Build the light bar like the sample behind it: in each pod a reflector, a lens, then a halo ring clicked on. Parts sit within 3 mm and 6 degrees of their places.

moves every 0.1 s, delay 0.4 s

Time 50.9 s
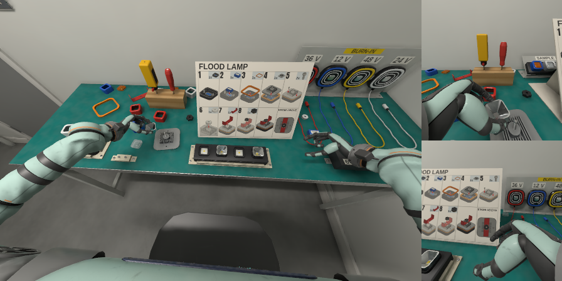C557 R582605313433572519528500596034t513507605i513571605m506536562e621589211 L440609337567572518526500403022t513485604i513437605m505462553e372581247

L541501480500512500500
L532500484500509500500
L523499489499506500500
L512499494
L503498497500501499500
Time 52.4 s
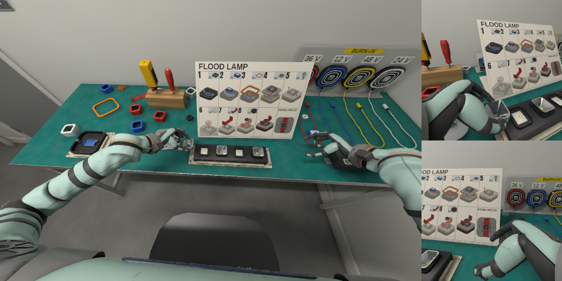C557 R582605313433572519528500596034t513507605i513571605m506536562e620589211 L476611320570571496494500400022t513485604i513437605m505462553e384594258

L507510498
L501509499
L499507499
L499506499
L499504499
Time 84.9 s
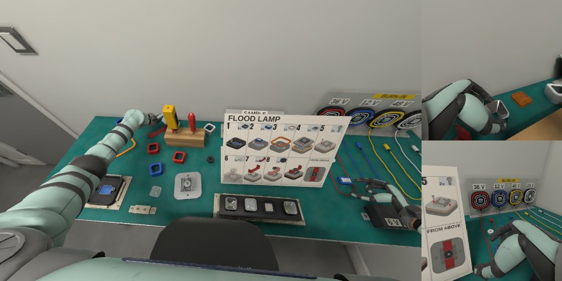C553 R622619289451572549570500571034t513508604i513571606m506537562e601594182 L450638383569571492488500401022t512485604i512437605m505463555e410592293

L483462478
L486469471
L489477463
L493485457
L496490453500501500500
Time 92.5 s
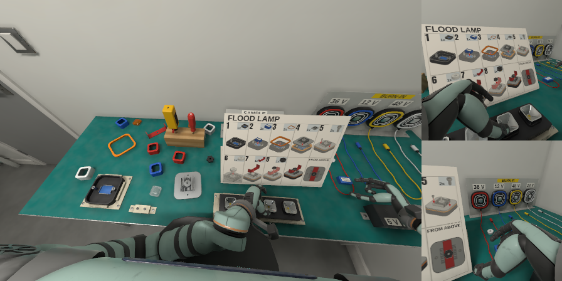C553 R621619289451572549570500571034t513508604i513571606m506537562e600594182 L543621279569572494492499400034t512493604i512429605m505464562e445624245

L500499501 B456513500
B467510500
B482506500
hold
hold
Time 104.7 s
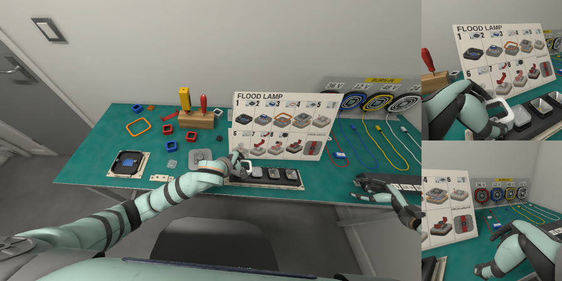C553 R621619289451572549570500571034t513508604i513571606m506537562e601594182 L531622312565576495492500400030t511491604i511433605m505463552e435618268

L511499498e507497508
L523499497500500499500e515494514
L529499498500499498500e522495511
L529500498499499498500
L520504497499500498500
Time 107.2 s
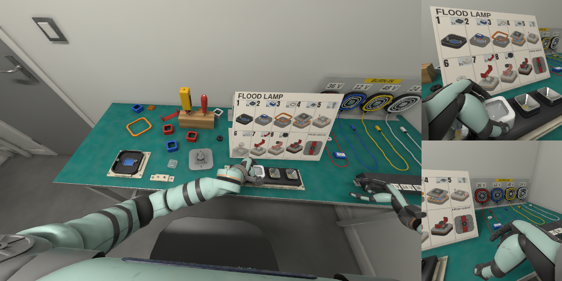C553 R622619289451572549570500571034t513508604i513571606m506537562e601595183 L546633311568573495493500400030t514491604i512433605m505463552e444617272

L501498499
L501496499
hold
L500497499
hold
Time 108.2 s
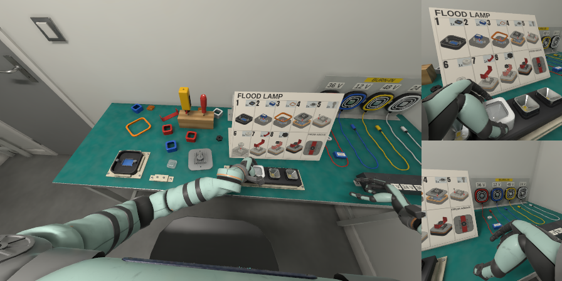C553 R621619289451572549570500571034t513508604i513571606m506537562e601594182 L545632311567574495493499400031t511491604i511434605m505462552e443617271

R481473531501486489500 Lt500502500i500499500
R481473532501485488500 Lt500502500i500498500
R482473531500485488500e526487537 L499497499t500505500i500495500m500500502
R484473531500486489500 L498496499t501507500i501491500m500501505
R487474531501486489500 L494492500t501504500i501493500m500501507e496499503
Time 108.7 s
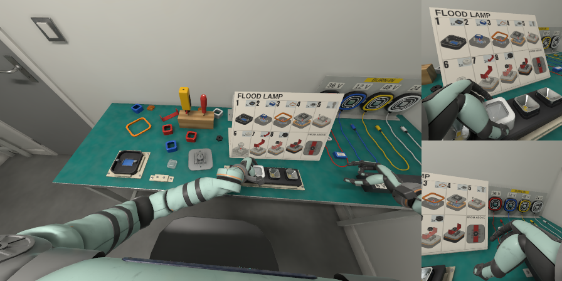C553 R614610301454579540555490583034t513508604i513571606m506537562e610592190 L545632311567574495493499400034t511494604i511431605m505462552e443617271

R488474531501486489500 L489486500m500501506e492498504
R489474531500486489500 L484481500t501499500m500500505
R490475531501486489500 L483478500
R491476530501486489500 L488480499
R490477530501485489500e504483542 L493485499m500500501
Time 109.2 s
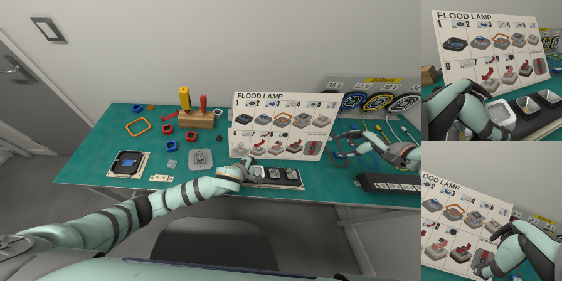C553 R607597317462588529530481594034t513508604i513571606m506537562e624583211 L544631311567574494493499400044t512500604i512423605m505463557e443617271

R488478531501485489500e500487544 L497492499
R487479531501486489500e496489545
R485481531501486490500
R483483532501485490500 L499498499
R481484532501485490500
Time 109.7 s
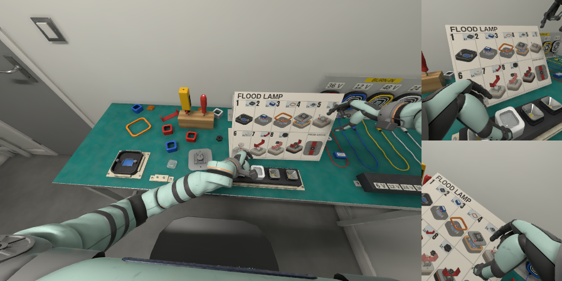C553 R602584336476595520495478597034t513508604i513571606m506537562e630571234 L537621311567574494493499400043t513499604i512423605m505464562e439617272

R480484533501485490500
R480485533501485490500
R479486533501485490500
R478486534501485490500
R477487535501485489500
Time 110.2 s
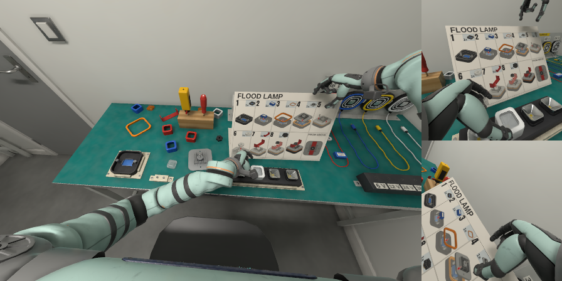C553 R594576354490598515464482591034t513508604i513571606m506537562e626565259 L538621311567574495493499400043t513499604i512423605m505464562e439617271

R476487536501486489500
R477488536502487489500
R482491528502489491500
R487493519501493493500
R493495509501497497500
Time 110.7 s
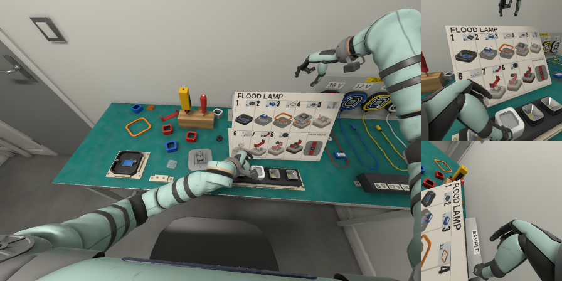C553 R583569374505599515436492576034t513508604i513571606m506537562e611559283 L538621311567574495493499400043t513499604i512423605m505464562e439617271

R497498501501499499500
hold
hold
R499498499
hold
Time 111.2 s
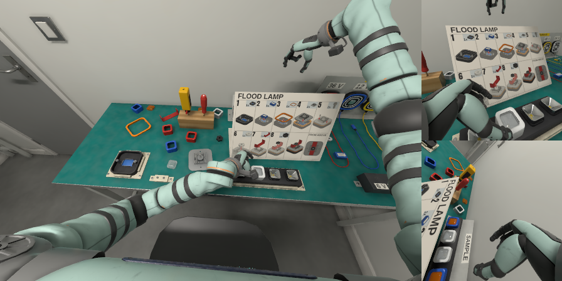C553 R577566385515597517425499566034t513508604i513571606m506537562e595550297 L538621310567574494493499400043t513499604i512423605m505464562e440617271

R498497499
R497493500502500499500e495501503
R496485502505499499500e491502506
R495477505507498498500e487500507
R494471506508498497500e482498509
R496468506509499497500e479499509
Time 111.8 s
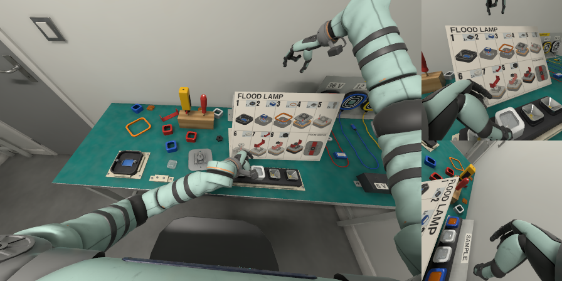C553 R577566385515597518425499566034t513508604i513571606m506537562e595550297 L538621310567574494493499400043t513499604i512423605m505464562e440617271

R499470506510500498500e476500510
R503475504508501498500e473501510
R506484501505503499500e473501510
R507497499501504500500e472503508
R507508497497503501500e471502507
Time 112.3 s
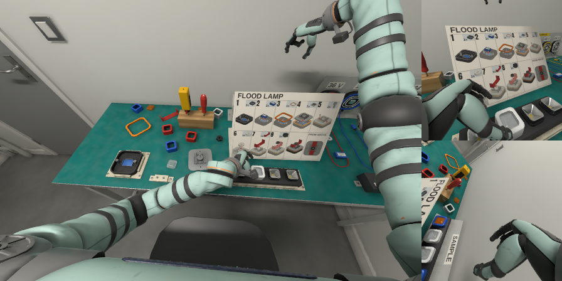C553 R576553389518594531423494563034t513508604i513571606m506537562e587550301 L538621310567574494493499400043t513499604i512423605m505464562e440617271

R504519494494502501500e472503506
R499527493491501501500e474503504
R496529491490500501500e477502503
R494528490490499501500e482502501
R493521491492499501500e487501501
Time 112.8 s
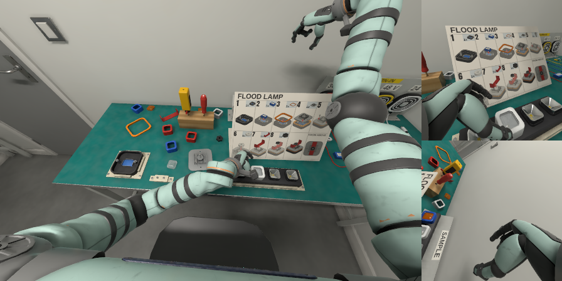C553 R579548391518592535425490566034t513507604i513571606m506537562e573551305 L538621310567574494493499400043t513499604i512423605m505464562e440617271

R494514494495499501500e492500500
R497506496497500500500
hold
hold
hold
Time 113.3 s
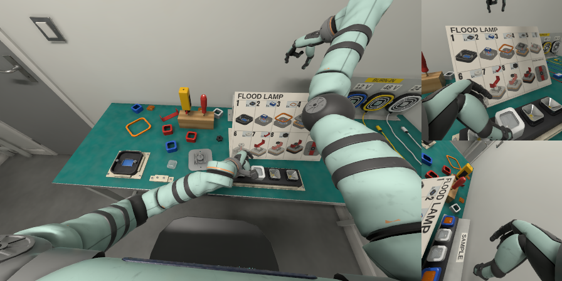C553 R578563387515597521425497566034t513507604i513571606m506537562e561553307 L538621310567574494493499400043t513499604i512423605m505464562e440617271

hold
hold
R499498497
hold
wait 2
B500501504
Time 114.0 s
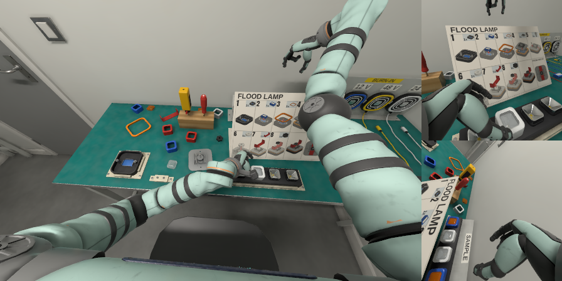C553 R577566386515597517425500566034t513507604i513571606m506537562e560553307 L538621310567574494493499400043t513499604i512423605m505464562e440617271

B502502514
B505504527
B507507540
B508509551
R497498500 B509510561
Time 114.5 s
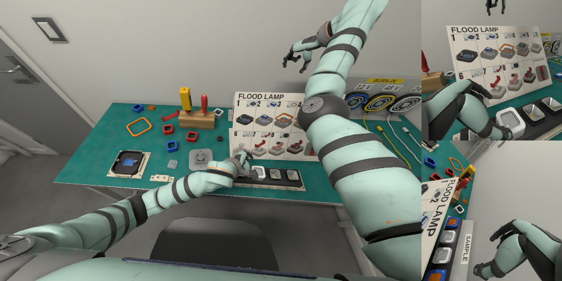C553 R577566385515597517425499566034t513507604i513571606m506537562e560553306 L538621310567574494493499400043t513499604i512423605m505464562e440617271

B511511567
B512512572
B511513573
B511513572
B511512569
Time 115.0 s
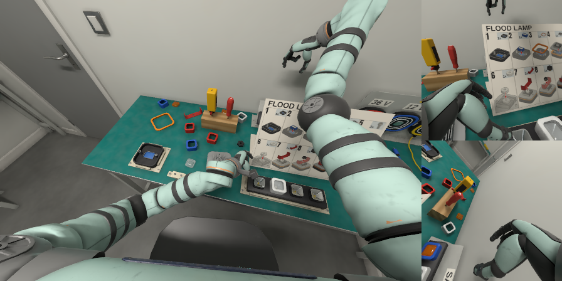C553 R577566386515597517425500566034t513507604i513571606m506537562e562553304 L538621310567574494493499400043t513499604i512423605m505464562e441617272

B510510563
B508509554
B507507544
B505505532
B503503518
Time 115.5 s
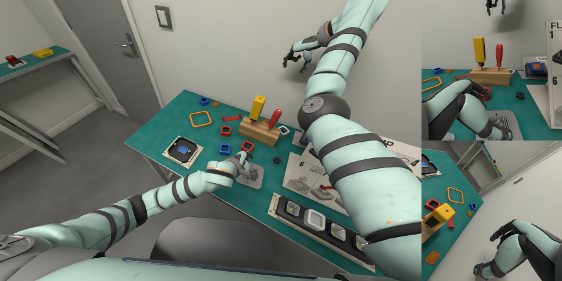C553 R577566385515597517425500566034t513507604i513571606m506537562e563553304 L538621310567574494493499400043t513499604i512423605m505464562e442617271

hold
hold
hold
hold
hold
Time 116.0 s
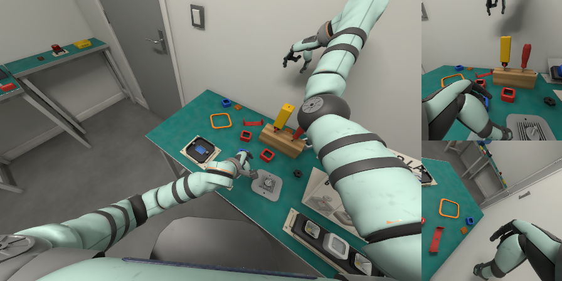C554 R577566385515597517425500566034t513507604i513571606m506537562e560553306 L538621310567574494493499400043t513499604i512423605m505464562e440617270

hold
R504509496t500501500
R510521493500499500500t500505500i500496500m500500499
R515531490501497499500t500501500i500499500m499500500
R518538489501497499500t500504500i500497500
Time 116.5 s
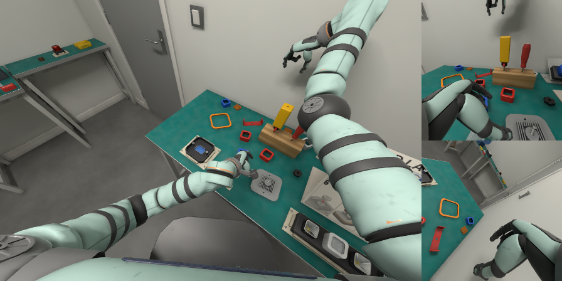C553 R577566385515597517425500566034t513507604i513571606m506537562e560553307 L538621310567574494493499400043t513499604i512423605m505464562e440617271

R519541489500498499500t500499500i500501500m500500501
R518541488500498499500
R517539488501498500500
R516537489501498500500
R515535489500498499500
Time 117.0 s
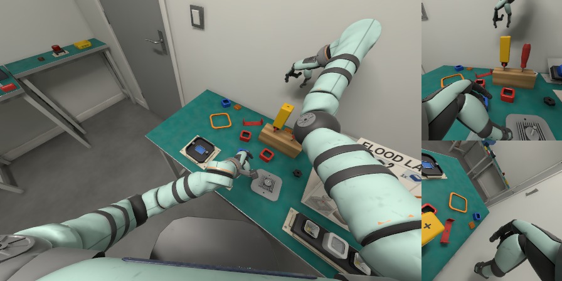C553 R585582382515597519423500563030t513510605i513569606m505537562e561564305 L538621310567574494493499400043t513499604i512423605m505464562e440617271

R514534489500498499500
R514534490501498499500
R514534490
R514534489500499500500
R514533489500498500500
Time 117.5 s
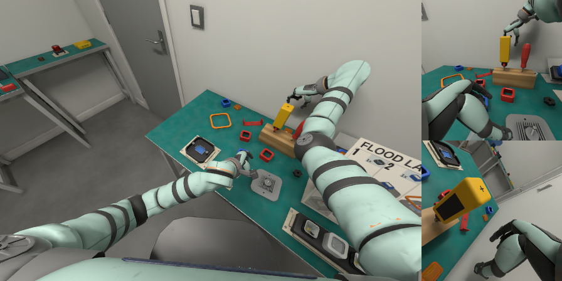C553 R594604376515597520420500560032t513509604i513570606m505537563e566577300 L538621310567574494493499400043t513499604i512423605m505464562e440617271

R512526491
R507519493501499499500
R503509496
hold
hold
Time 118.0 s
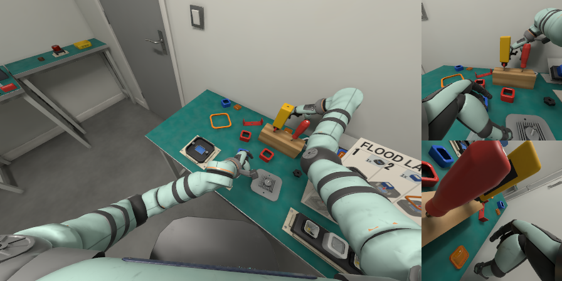C553 R602624371515597521418500558032t513509604i513570606m505537563e573586294 L538621310567574494493499400043t513499604i512423605m505464562e440617271

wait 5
R497506502
R495515504500499500500
R495520505
R496522505500499500500
R498520503
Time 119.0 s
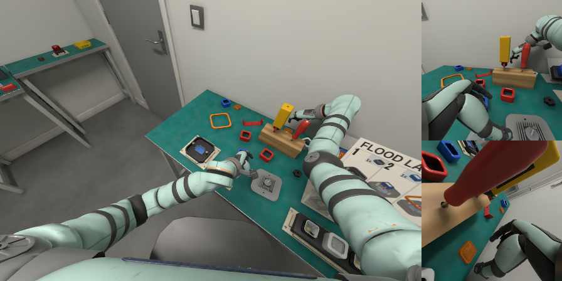C553 R604628370515596522418500557032t513509604i513570606m505537563e575588292 L538621311567574494493499400043t513499604i512423605m505464562e440617271

R498517501
R498513500
R498509500t500503500i500498500
R498505500t500505500i500492500
R499501499i500490500
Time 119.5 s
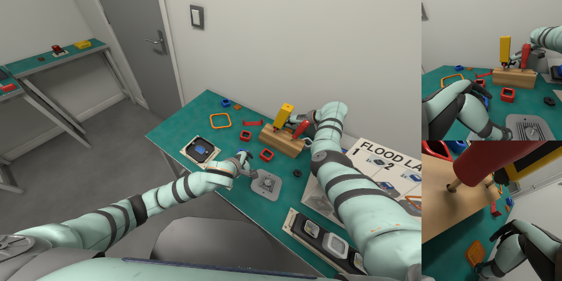C553 R602639373515597521417500556032t513509604i513570606m505537563e580586292 L538621310567574494493499400043t513499604i512423605m505464562e440617271

Rt500505500i500495500
Rt500501500
Rt500505500i500494499m500500499
Rt501510499i501489498m500500497
Rt501514498i502485497
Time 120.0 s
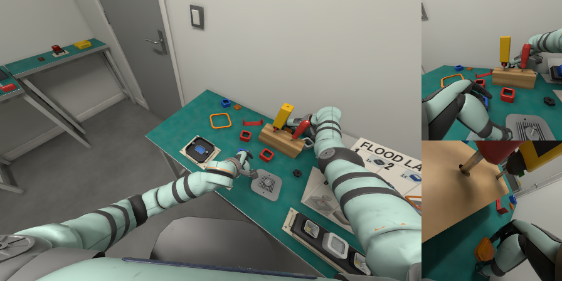C553 R602645374515596522417500556025t513513605i513564606m505537563e583583292 L538621310567574494493499400043t513499604i512423605m505464562e440617271

Rm500500497
Rt500515497i501485497m500500497
R498497497t501515497
Rm500500497
hold
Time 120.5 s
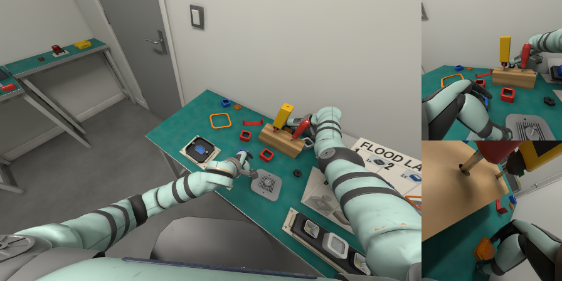C553 R602645374515596522417500556023t513514605i513561606m505537560e583583292 L538621311567574494493499400043t513499604i512423605m505464562e440617271

hold
R499485497m500500498
R500473495
R499467494
R498463495i502485496m500501498e485499505
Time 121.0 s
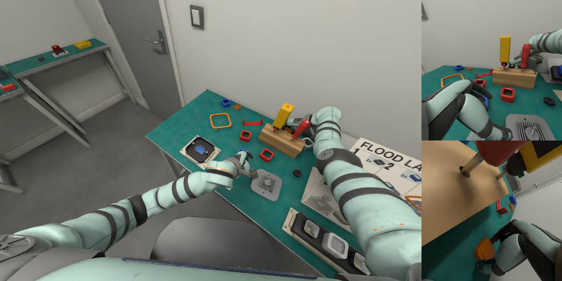C553 R602645374515597522417500556022t513514604i512562606m505537556e583584292 L538621311567574494493499400043t513499604i512423605m505464562e440617271

R495461498500501500500
R491460502
R487457506499501500500
R483455508499502501500
R481454509499503501500
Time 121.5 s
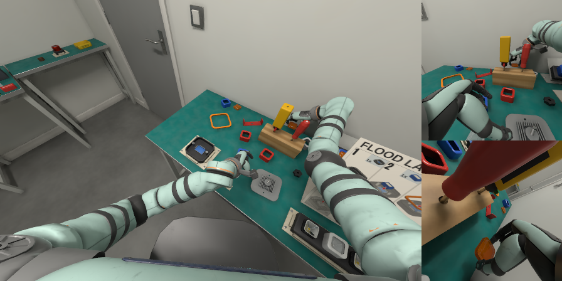C553 R602632372515596522417500556023t513514604i512562606m505537554e576588292 L538621311567574494493499400043t513499604i512423605m505464562e440617271

R481454509
R480454509499502500500
R480454509499503501500
R479453509500503501500
R478452509500503500500
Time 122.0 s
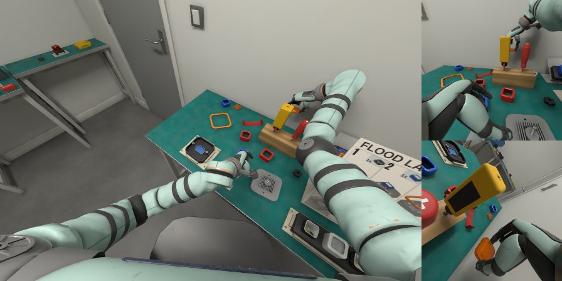C553 R594606377515597520419500559023t513514604i513561605m505538553e568580298 L538621310567574494493499400043t513499604i512423605m505464562e440617271

R477452509499503500500
R477454508499502501500t500515497
R482462506500502501500
R487473504
R493485501500501500500
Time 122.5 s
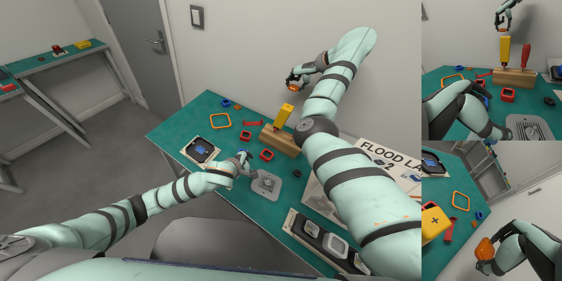C553 R583581382515597518423500564023t513514604i513561605m505538553e562567304 L538621310567574494493499400043t513499604i512423605m505464562e440617271

hold
hold
hold
hold
hold
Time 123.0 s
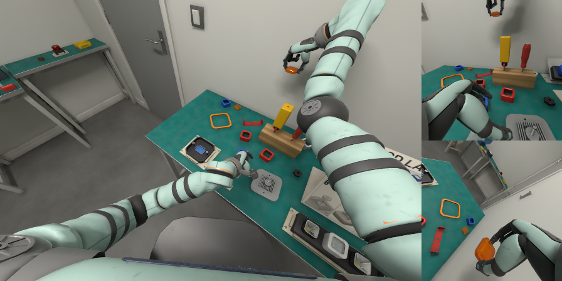C553 R576567385515597517425501566023t512514604i513561605m505538553e560555307 L538621310567574494493499400043t513499604i512423605m505464562e440617271

R500499498
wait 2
R499499499
hold
R499498498
B499501493
B496503481
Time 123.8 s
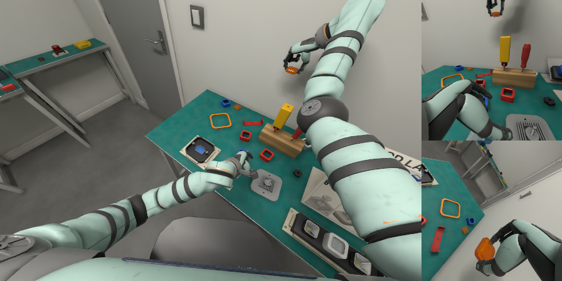C553 R577567385515597517425500566023t512514604i513561605m505538553e560555306 L538621310567574494493499400043t513499604i512423605m505464562e440617271

B493505467
B491507455
B489509445
B487511437
B486512431
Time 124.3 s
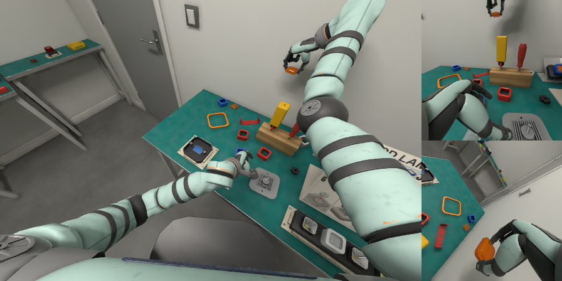C554 R576568385515597517425501566023t512514604i513561605m505538553e559555307 L538621310567574494493499400043t513499604i512423605m505464562e439617270

B486512428
B486512427
B486512429
B487511433
B488510441
